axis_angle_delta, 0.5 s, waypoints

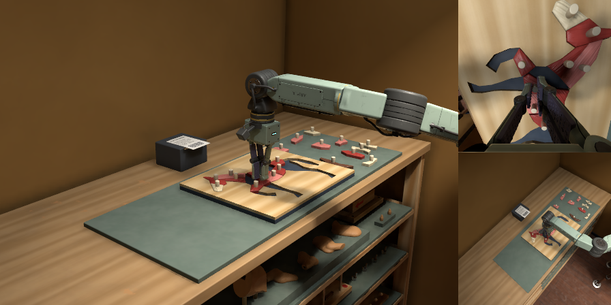R 709 348 58, -1 0 -100, 99 -12 -1, 9. Base. Camera -118 1448 617, 61 -71 -34, -76 -65 0

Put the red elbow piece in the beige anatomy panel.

position: 0.0 0.0 -0.1; rotation: -0.99 0.12 -0.11 0.3; gripper: 2.1
base: 0.0 0.0 0.0
